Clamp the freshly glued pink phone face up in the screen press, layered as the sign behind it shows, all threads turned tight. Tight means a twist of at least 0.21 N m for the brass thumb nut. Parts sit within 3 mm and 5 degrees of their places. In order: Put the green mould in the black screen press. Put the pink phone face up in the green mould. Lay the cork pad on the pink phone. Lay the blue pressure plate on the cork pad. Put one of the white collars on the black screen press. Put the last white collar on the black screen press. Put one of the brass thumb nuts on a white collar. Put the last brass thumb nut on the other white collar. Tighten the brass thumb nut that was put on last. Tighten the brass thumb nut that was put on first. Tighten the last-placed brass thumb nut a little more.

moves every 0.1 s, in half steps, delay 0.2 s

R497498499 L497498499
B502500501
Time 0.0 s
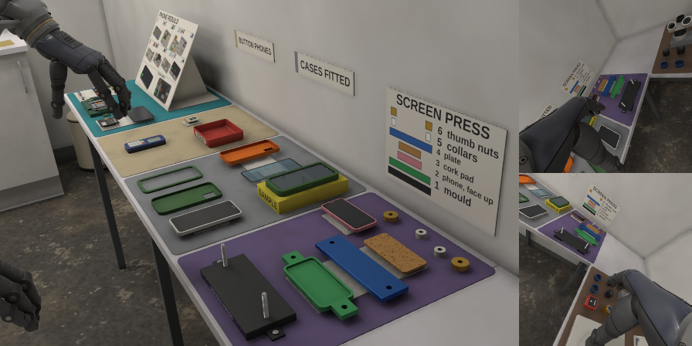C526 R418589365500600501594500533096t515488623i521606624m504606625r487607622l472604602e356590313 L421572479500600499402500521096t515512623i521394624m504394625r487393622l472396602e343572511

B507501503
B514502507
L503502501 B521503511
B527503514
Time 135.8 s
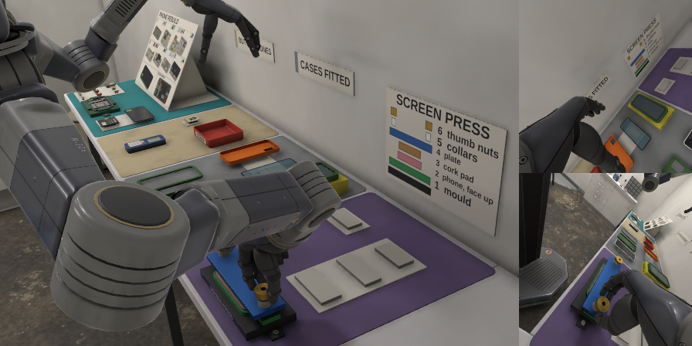C526 R491632427500600500442500581030t514524624i524570625m506569625r491541557l478540552e471557347 L478572557500600499401500486096t515512623i521394624m504394625r487393622l472396602e394572560

R497500499500392500500r500499504l500499504e564484591
R497500499500392500500m501501500r500499503l500499504
R497498499499392498500r500500502l500500502e546476586
R498498501499392498500r500500502
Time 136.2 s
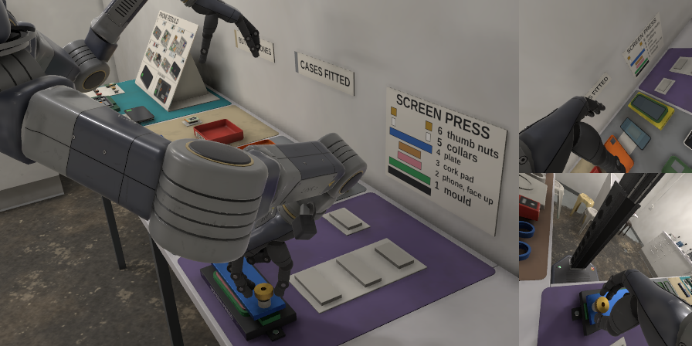C526 R491632427500600501401500512032t515523624i524570625m506570625r490540562l479539557e486555365 L478572557500600499401500486096t515512623i521394624m504394625r487393622l472396602e394572561

R500500500500394500500r500500502l500500501e526478571
R497500499498404501500
R497498499499418498500t500504500i500496500m500496500
R497500499500450500500t500505500i500495500m500495500e508484525
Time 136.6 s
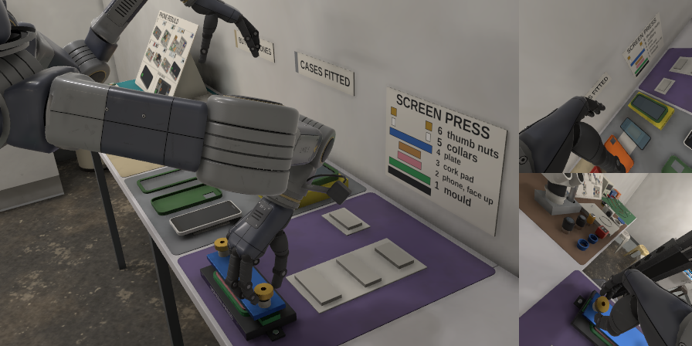C526 R491632427500600500424500435032t515523624i524571625m507571625r490540565l478539559e493550381 L477572557500600499401500486096t515512623i521394624m504394625r487393622l472396602e394572561

R499500498500482500500t500505500i500495500m500495500
Rt500505500i500495500m500495500
Rt500502500i500499500m500499500
Rt501507498i499497499m499497498r500501499l501500499
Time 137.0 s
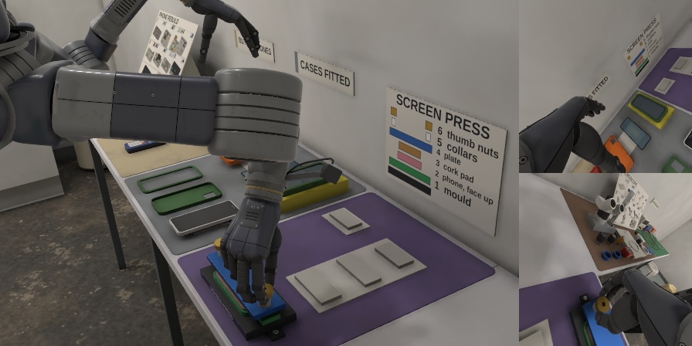C526 R491632427500600500457500410025t515527624i524567625m507567625r490540566l478539560e495547387 L477572557500600499401500486096t515512623i521394624m504394625r487393622l472396602e394572561

Rt501512496i499495498m499494497r500500497l501500497
Rt501514496i499493498m500493497
Ri499493498m500493498r500500497l501500497
R497498499r500500497
R498498501r500500497l500500498
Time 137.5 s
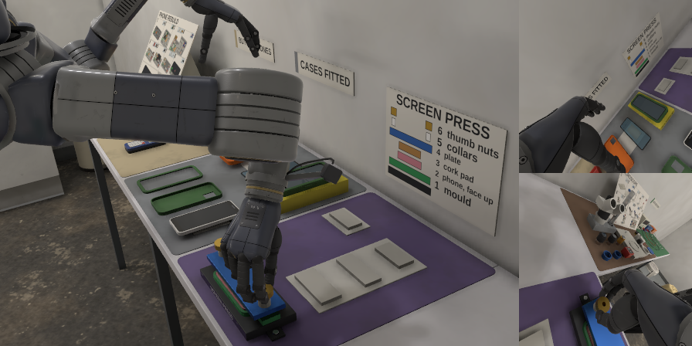C526 R491632427500600500456500410021t515529624i524565625m506566625r490540563l479539557e495547387 L477572557500600499401500486096t515512623i521394624m504394625r487393622l472396602e394572561

Rr500500497l500500498
hold
Rr500501497l500501498
hold
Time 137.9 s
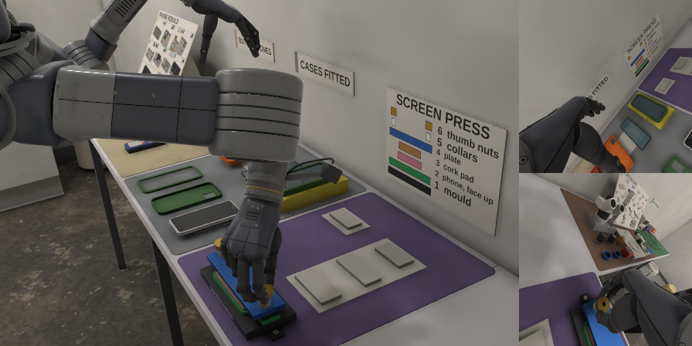C526 R491632427500600500456500410021t515529624i524565625m506566625r491540559l479539554e495547387 L477572557500600499401500486096t515512623i521394624m504394625r487393622l472396602e394572561

R497498499500520500500
R497498499500554500500r499501499l500501499
R497498499500584500500e488522462
R497498499500600500500
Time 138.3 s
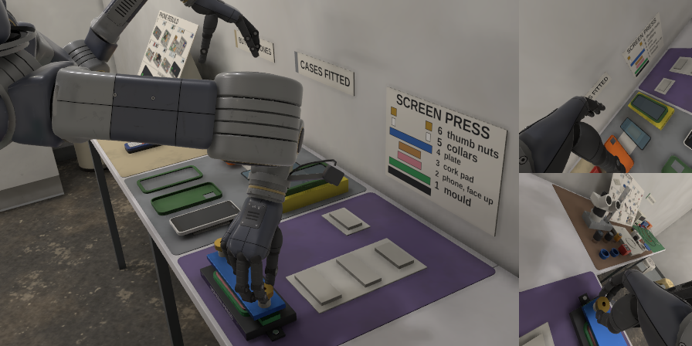C526 R491632427500600500446500416021t515529624i524565625m506566625r491541557l479540552e495547386 L477572557500600499401500486096t515512623i521394624m504394625r487393622l472396602e394572561

R496498499502606499500m500493497r500502499l500501499e476522438
R496498501502608499500
R498498501500608500500e459522423
R498498501500608500500
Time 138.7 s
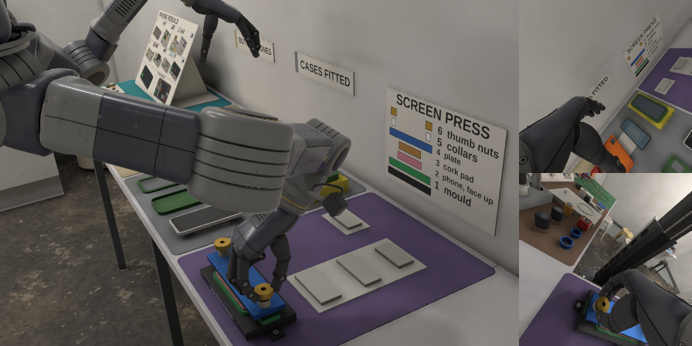C526 R491632427500600500403500477021t515529624i524565625m506566625r490542556l478542551e491552375 L478572557500600499401500486096t515512623i521394624m504394625r487393622l472396602e394572560

R496498501502606499500e440514416
R498498501502606499500
R498498501500608500500e426506423
R498498501500608500500
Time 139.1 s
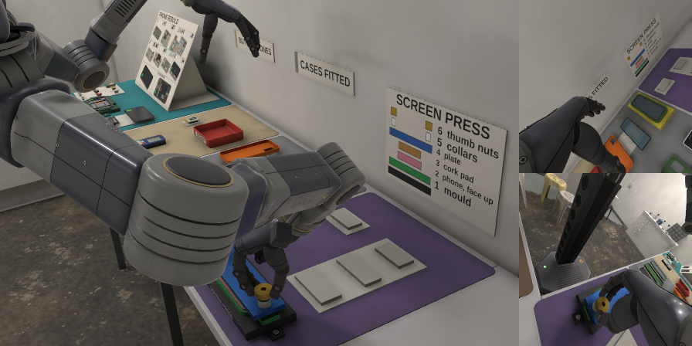C526 R491632427500600500417500556021t515529624i524565625m506565625r490543556l478542551e480556356 L477572557500600499401500486096t515512623i521394624m504394625r487393622l472396602e394572561

R498498501500602500500e432488442
R498498501499594498500
R499498503501570497500t500507498i499497499m500497499
R499496503502534499500t501500500i500501500m500499500
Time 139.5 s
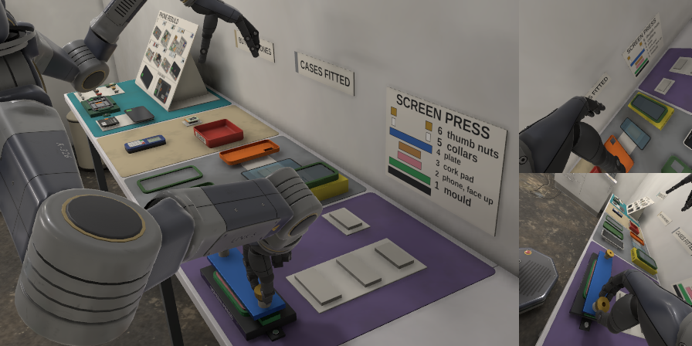C526 R491632427500600499482501598021t515529624i524565625m506566625r490543556l478542551e463556341 L477572557500600499401500486096t515512623i521394624m504394625r487393622l472396602e394572560

R500498500500490500500t501499500i500502500m500501500e508502506
R500498500500446500500t501498500i500503500m500503500e528518523
R498498501500416500500t500497500i500504500m500504500
R498500501500400500500m500503500e568518556
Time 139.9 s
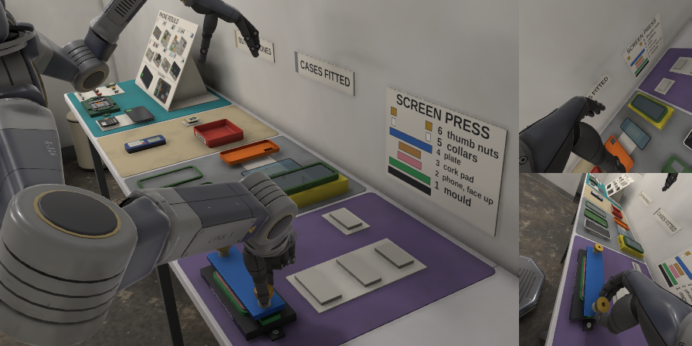C526 R491632427500600499494501600025t515527624i524567625m506567625r490543556l478542551e460553338 L477572557500600499401500486096t515512623i521394624m504394625r487393622l472396602e394572560

R498500501501392502500t499498500i500501500m500501500
R498498501500390500500t500498500r500498502l500499502e581496579
R498498501500392500500i500501500m500501500r500499504
R498498501498392501500r500497505l501498505e570484591
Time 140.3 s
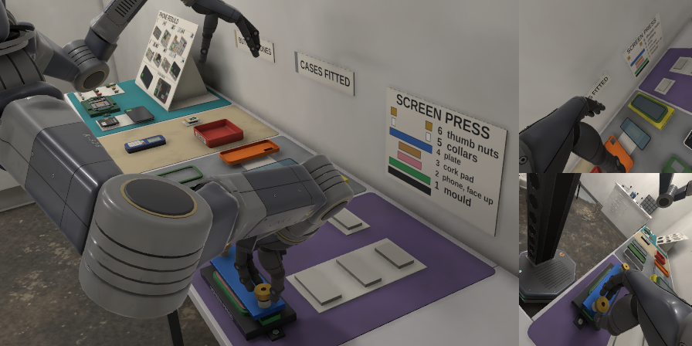C526 R491632427500600501426500568031t515524624i524570625m506570625r490543556l478542551e472557349 L478572557500600499401500486096t515512623i521394624m504394625r487393622l472396602e394572560

R496500499498392501500r500499506l501499503
R497500499499392498500e548480588
R497500499499392498500r500501503l501499503
R500498500500394500500r500500502e532474576
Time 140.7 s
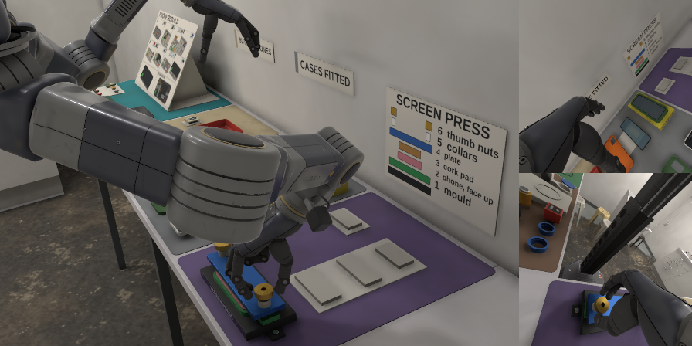C526 R491632427500600500400500491033t515523624i524571625m506571625r490540563l479540556e487555367 L477572557500600499401500486096t515512623i521394624m504394625r487393622l472396602e394572561

R498498501500398500500r500500502
R497498499500406500500l500500502
R497500499500432500500t500505500i500492500m500495500e510484539
R499500498500468500500i500491500
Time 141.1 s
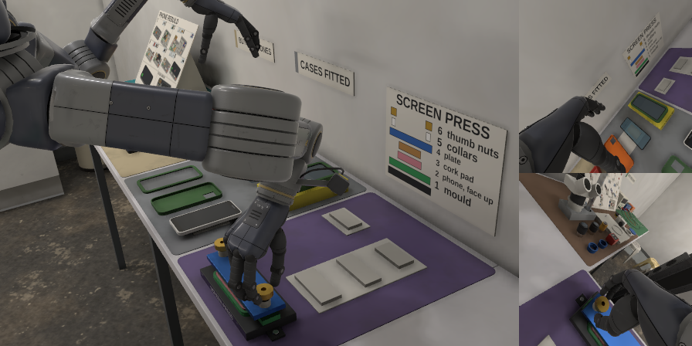C526 R491632428500600500437500422033t515523624i524571625m506571625r490540565l479539558e494549383 L477572557500600499401500486096t515512623i521394624m504394625r487393622l472396602e394572561

Rt500505500i500495500m500495500
R497500499500498500500t500504500i500501500m500495500
R498500501500520500500t500501500i499499500m500498500
R498500501500556500500t500506499i499495499l500500499
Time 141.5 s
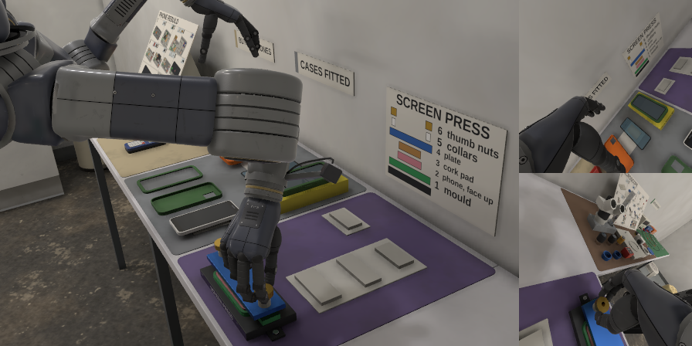C526 R491632427500600500457500410024t515527625i524565626m506566625r490540566l479539560e495547387 L477572557500600499401500486096t515512623i521394624m504394625r487393622l472396602e394572560

R497500499500584500500t501510497i499492498m500496498r500500497l500500497e488520462
R497500499500600500500l501500497
R497500499500606500500t501510497i499492498m500494498r500500497e476522438
R497498499502608499500r500500497l501501497
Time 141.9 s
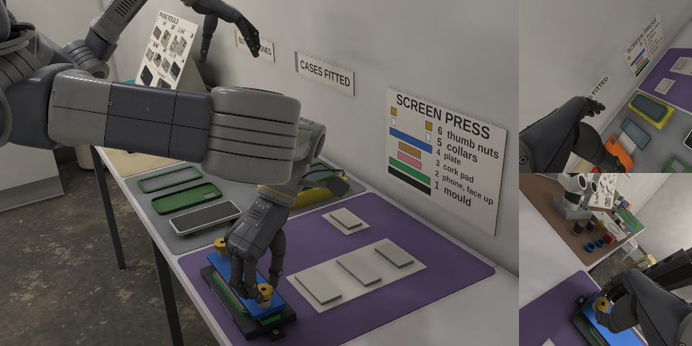C526 R491632427500600500421500439022t515528624i524565626m507565625r490540564l479539558e494550382 L478572557500600499401500486096t515512623i521394624m504394625r487393622l472396602e394572560

R497498499502608499500t502511498e458522419
R497498499500608500500m499495498r500500497l500500498
R498498501500606500500r500500497l500500498e441516418
R498500501500606500500
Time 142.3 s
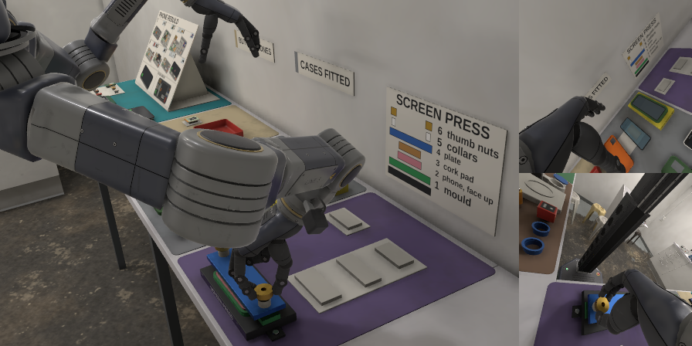C526 R491632427500600500402500518022t514528624i524564625m507565625r490540561l479540554e486555366 L477572557500600499401500486096t515512623i521394624m504394625r487393622l472396602e394572560

R498500501500608500500i499494498r500501498l500501498e425506421
R498498501499608498500
R498498501499602498500e431486440
R500498500502594499500r499501499l500501499
